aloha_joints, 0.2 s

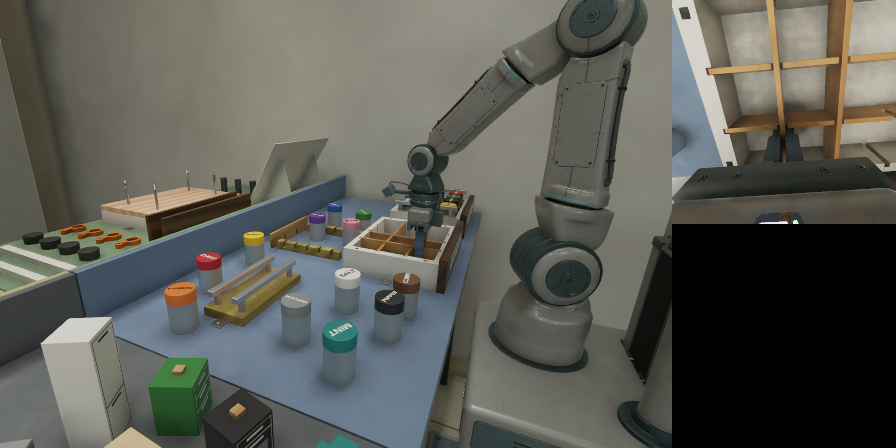R joints -16 -5 -40 141 -5 44 -20, 311 -122 47, 0 0 -100, -1 -100 0, 5. Torso joints 367. Base. Camera 181 673 363, 38 -87 -30, -91 -41 2
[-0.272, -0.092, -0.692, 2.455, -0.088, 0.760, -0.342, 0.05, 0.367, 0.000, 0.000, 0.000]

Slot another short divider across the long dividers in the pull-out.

[-0.271, -0.075, -0.698, 2.464, -0.074, 0.734, -0.360, 0.00, 0.367, 0.000, 0.000, 0.000]
